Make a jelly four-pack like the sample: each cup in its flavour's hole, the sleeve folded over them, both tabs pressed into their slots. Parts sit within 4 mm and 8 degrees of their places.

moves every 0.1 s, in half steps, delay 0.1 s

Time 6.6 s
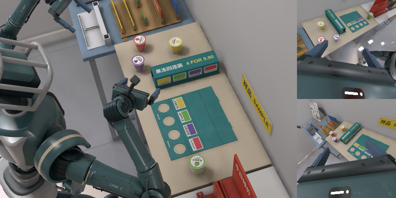C553 R471812500531549581592507461110e479840410 L406825598572560465454502411110e318846598

hold
B501498498
B503494491
B506487482
B508481473
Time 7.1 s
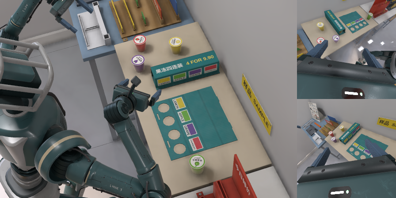C553 R474812497533549581591507459110e480840406 L411825596571560463452502412110e323846598

B511475466
B512471460
B514467455
B515465452
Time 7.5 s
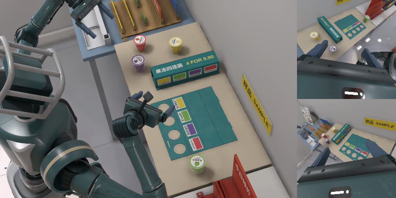C553 R488812477542549576585507448110e483840387 L437826583566560455442502418110e349846595

B515464450
B515464450
B514465452
B513468457
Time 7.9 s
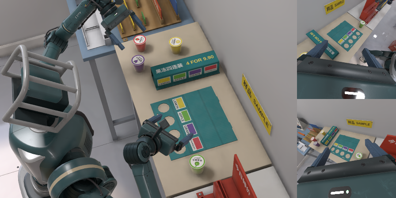C553 R502812451553549570577507437110e484840362 L467826562559560446431502428110e382846588

B512472462
B510477468
B507482475
B505489484
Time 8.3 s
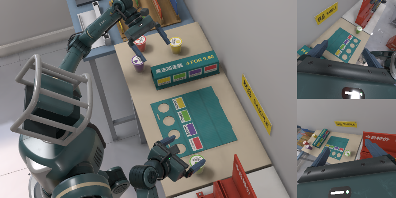C553 R509812432559549564570508429110e482840345 L485826546553560440424502435110e403846580

B502495493
hold
hold
hold
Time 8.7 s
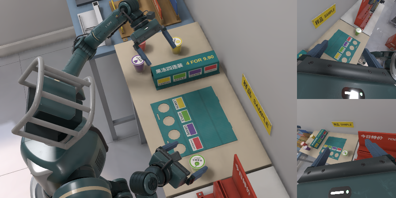C553 R509812429560549563569507428110e482840343 L487825544552560440423502436110e405846579

hold
L492508516500494500466
L482518536500486500500
L470530561499476502500
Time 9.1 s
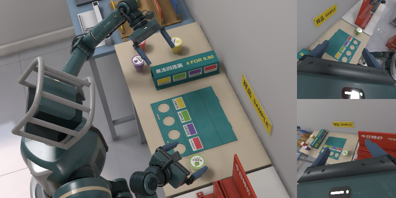C553 R509812429560549563569507428110e482840343 L484828549556560443428502431092e400846579

L464538577501470503500e415510499
L458544587501468503500e432536487
L456548590501466503500e439548480
L454550594501464503500e445550474
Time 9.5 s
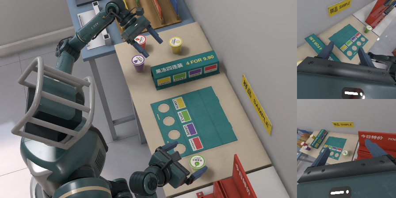C553 R509812429560549563569507428110e482840343 L475837568568561459447501415076e384852577

L452548595501464503500
L452548595501464503500
L452550595501462503500
L452550595500462504500
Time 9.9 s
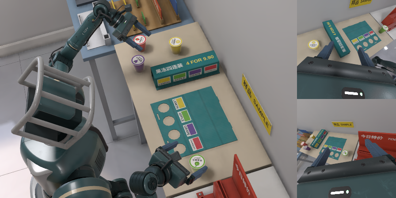C553 R509812429560549563569507428110e481840343 L467846585575562475468501405076e377862571

L451550597498464503500
L452550595499464502500
L451550594501464503500
L452554593501462503500
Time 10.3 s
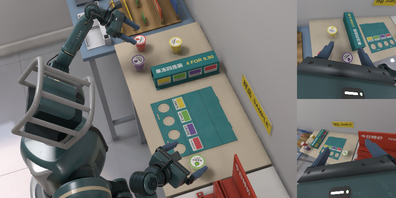C553 R509812429560549563569507428110e481840343 L456856606578563495494500400076e372868566

L457562589501464503500
L475578572501468503500
L492590549501472503500e501536469
L504582527501480503500e504536472
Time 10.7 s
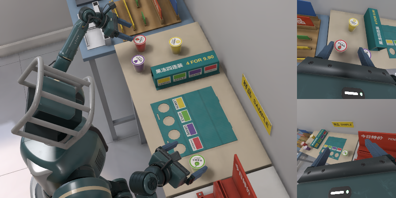C553 R509812429560549563569507428110e481840343 L450874622575564515519500402076e370874561

L510556511500488500500
L508530503500494500500
hold
hold
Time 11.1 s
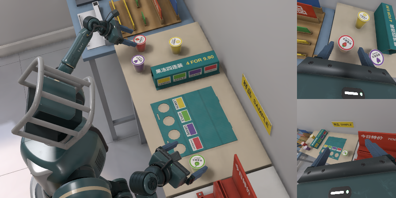C553 R509812429560549563569507428110e482840343 L451880623575564518523500403076e371877558

hold
L506510502
L516524505
L525542509
L531554511500500500497
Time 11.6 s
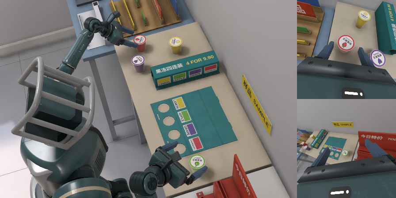C553 R509812429560549563569507428110e482840343 L454885624575564517523500403076e372878558

L531552508
L527542506500500500497
L521530504
L517522504500498500497
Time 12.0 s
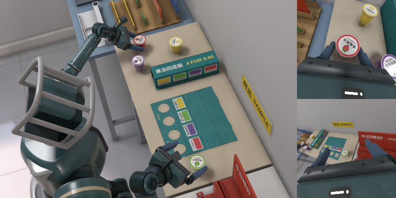C553 R509812429560549563569507428110e482840343 L460893625575564517522500403070e376880558

L508514503
L503504499500500500497
hold
L500498500500500500497
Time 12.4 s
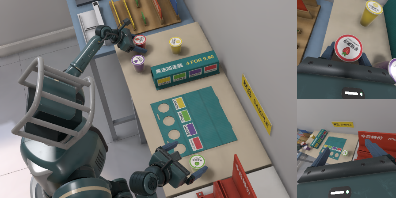C553 R509812429560549563569507428110e482840343 L461895625574564518523500403064e377880558

hold
L499500502500500500497
hold
L500500500500500500497
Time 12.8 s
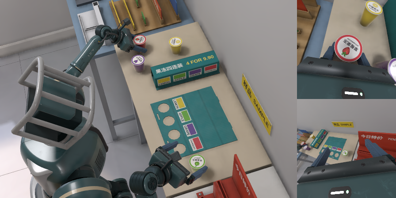C553 R509812429560549563569507428110e482840343 L461895625574564518523500403058e377880558

hold
L500500500500500500497
hold
L500500500500500500497
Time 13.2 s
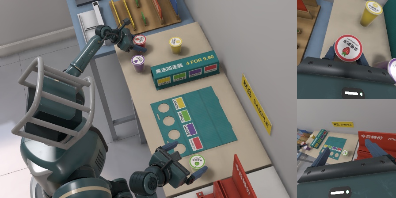C553 R509812429560549563569507428110e482840343 L461895625574564518523500403053e377880558

hold
hold
hold
L502482497
L505462489500502500500e501496506
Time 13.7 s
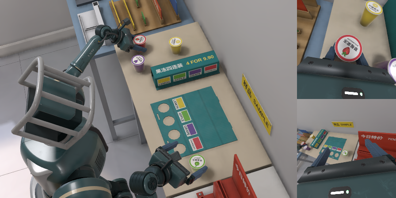C553 R509812429560549563569507428110e482840343 L461895625574564517523500403051e377880558

L511436469500508500500e500492507
L516424446500512500500
L521420430500514500500
L525426421500516500500
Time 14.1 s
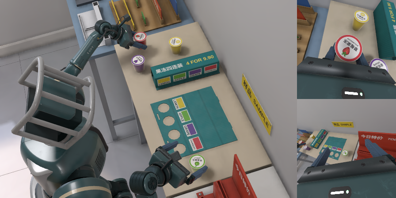C553 R509812429560549563569507428110e482840343 L465880615575564512516500401051e376877560

L528442413500520500500
L530456403500522500500
L531474396498522499500e509508494
L532486392498524499500e511514490
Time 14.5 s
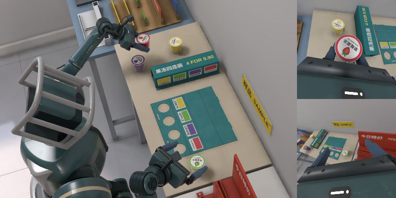C553 R509812429560549563569507428110e482840343 L471870595576565501502500400051e376877560

L533496390500526500500
L532498392500524500500
L532500392498524499500
L532500392498524499500
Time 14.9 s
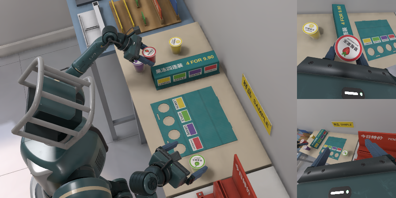C553 R509812429560549563569507428110e482840343 L478870572575565488484500401051e379879559

L532498392498526499500e525508497
L530498391500526500500e534508498
L531500394500524500500
L531500394500524500500
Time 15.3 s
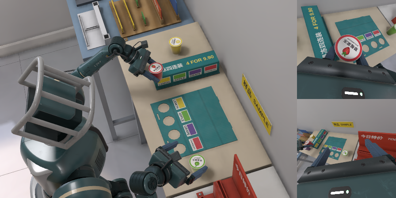C553 R509812429560549563569507428110e482840343 L484870549572565474466500406051e385880559

L529498393498524499500
L529500393498524499500e556512491
L531506394498524499500e560516481
L530514395500522500500e557518475
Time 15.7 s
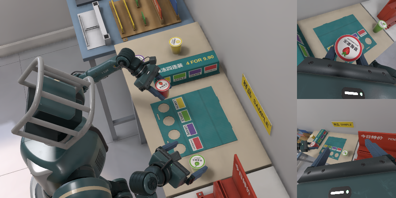C553 R509812429560549563569507428110e482840343 L490870529567564463452500412051e397882558

L528526399500520500500e550520470
L526536400500518500500e543526463
L526546405498516499500
L525554409498514499500
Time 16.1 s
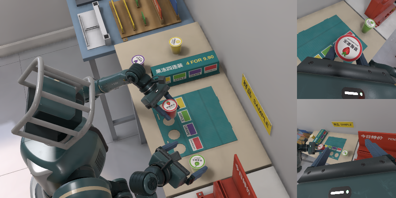C553 R509812429560549563569507428110e482840343 L496876507561565454440500420051e406887550

L524560415500512500500
L522560419500510500500
L518546435500508500500
L511532457500506500500
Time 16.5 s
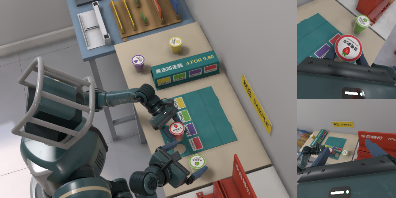C553 R509812429560549563569507428110e482840343 L501889487557564449433500426051e410891541

L506516480
hold
hold
hold
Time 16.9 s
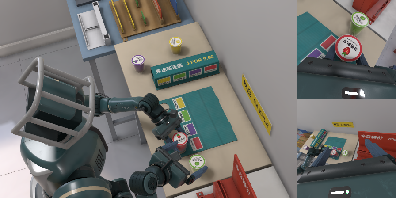C553 R509812429560549563569507428110e482840343 L502891485556564448432500426051e411892540

hold
hold
L499498502
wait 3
L497510501
L496518500
L496522500
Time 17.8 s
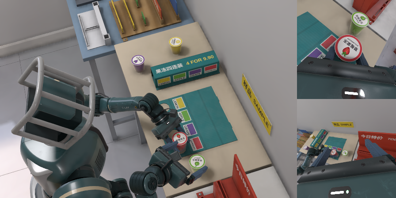C553 R509812429560549563569507428110e482840343 L502893485556565448432500426051e409892540

L498518499501500498525
L500512500
hold
hold
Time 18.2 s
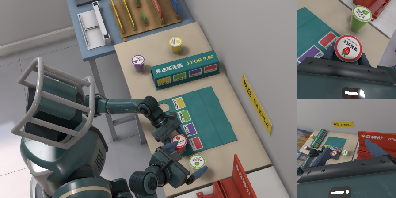C553 R509812429560549563569507428110e482840343 L502896485557564448432501426073e408893540

hold
hold
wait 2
L493482507e500500500
L484462514
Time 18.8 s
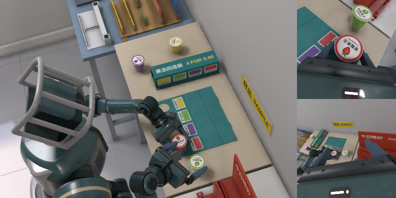C553 R509812429560549563569507428110e482840343 L501896485556564448432500426076e408893540

L478440519
L478426526500496500500
L476424541499486502500
L474432559499478502500
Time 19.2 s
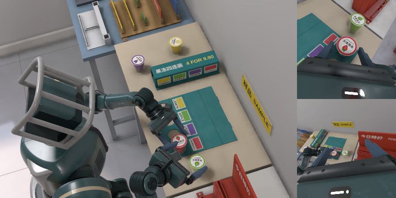C553 R509812429560549563569507428110e482840343 L497882490558564450434500425076e409890545

L467456581500474500500e462488533
L460480598500472500500e430490531
L455498607500472500500e411488531
L454502608500472500500e404484526
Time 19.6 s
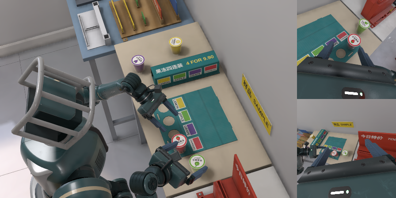C553 R509812429560549563569507428110e482840343 L489874508566564462450500413076e396887552

L454502608500470500500e406484516
L455500609500470500500e411484504
L455502609500472500500e420488496
L454502611502472501500e428492487
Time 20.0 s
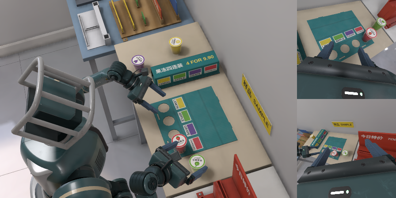C553 R509812429560549563569507428110e482840343 L478874534574564478472499404076e377884553

L453502610502470501500e438496479
L453502610500470500500e447498475
L453504610500472500500e458500477
L453504613500472500500
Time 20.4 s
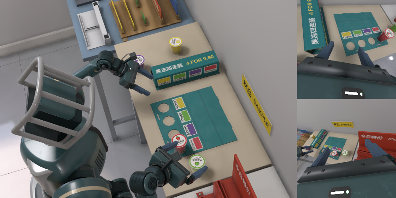C553 R509812429560549563569507428110e481840343 L469874554576564492490500401076e366883549

L452504612502470501500
L452504612502470501500
L453508610500472500500
L454514604500474500500
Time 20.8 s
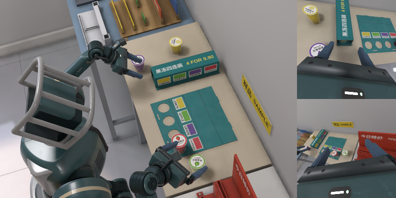C553 R509812429560549563569507428110e482840343 L459874578576564508510500401076e361883546

L462520580502480501500
L475524553502486501500
L489516524
L497506508
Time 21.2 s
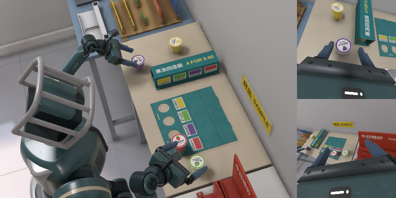C553 R509812429560549563569507428110e482840343 L452879593575564518523500403076e360883545

hold
hold
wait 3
L501500498
hold
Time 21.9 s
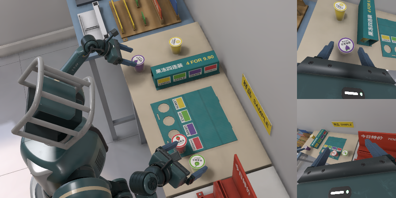C553 R509812429560549563569507428110e482840343 L452879593575564518523500403076e360883545

hold
hold
L504512500
L511526502
L518546505
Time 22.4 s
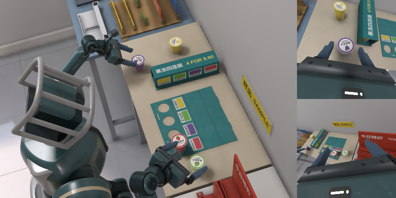C553 R509812429560549563569507428110e482840343 L453880593575564518523500403076e360884544

L523558505500500500497
L524556506
L523544505500500500497
L518532505
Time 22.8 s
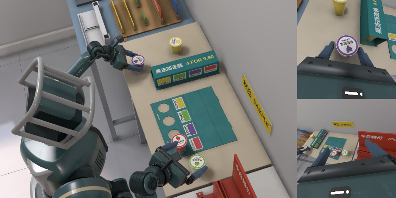C553 R509812429560549563569507428110e482840343 L458892594575564518523500403070e362886542

L515524503500500500497
L509512501
L503504502500500500497
hold
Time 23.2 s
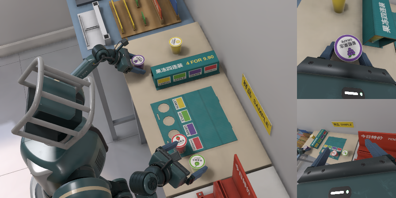C553 R509812429560549563569507428110e482840343 L460896595575564517523500403064e364887542

L500500500500500500497
hold
L500500500500500500497
hold
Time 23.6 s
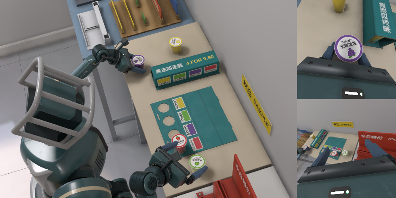C553 R509812429560549563569507428110e482840343 L460896595575564517523500403058e364887542

L500500500500500500497
hold
L500498500500500500497
hold
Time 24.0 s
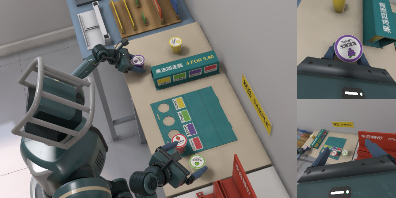C553 R509812429560549563569507428110e482840343 L460896595575564517523500403053e364887542

L500500500500500500497
hold
hold
hold
L501480498e507500504
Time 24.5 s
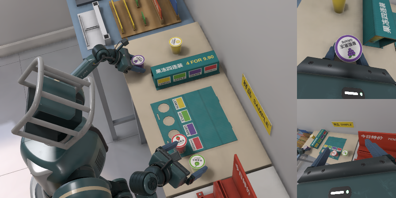C553 R509812429560549563569507428110e482840343 L460896595575564517523500403051e364887542

L502456494500502500500
L506424483500510500500
L512406470500516500500
L522406448500524500500
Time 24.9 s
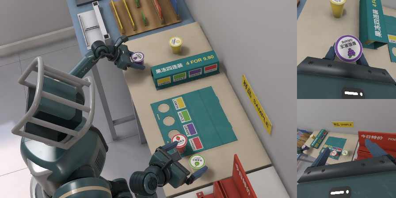C553 R509812429560549563569507428110e482840343 L461884592575564514518500402051e365883548

L531422427500530500500
L536448407498534499500
L541472396498536499500
L542490391500538500500e528496516
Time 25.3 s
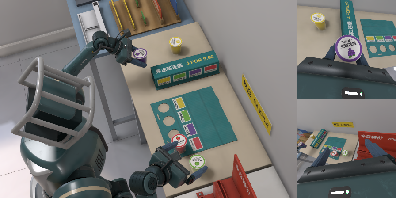C553 R509812429560549563569507428110e482840343 L468870575576564497496500400051e369879556

L543496390500538500500
L544498388498538499500
L541500389498536499500
L540506390499536497500
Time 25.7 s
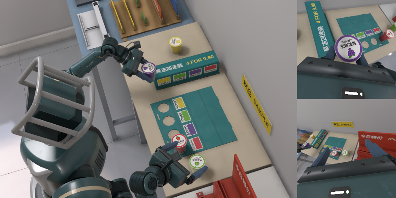C553 R509812429560549563569507428110e481840343 L478869549572565474466500406051e377877560

L541512393501534498500
L541524396500530500500e559516498
L540536397498528499500e559526483
L537548402498524499500e549532472
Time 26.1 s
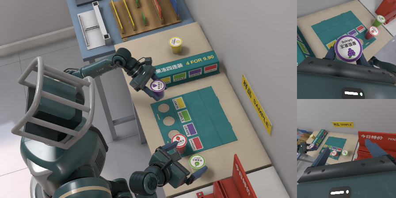C553 R509812429560549563569507428110e482840343 L486873529565565460448500415051e389880560

L535556409500518500500e542534465
L534562410500516500500
L534562415498516499500
L527550432498512499500
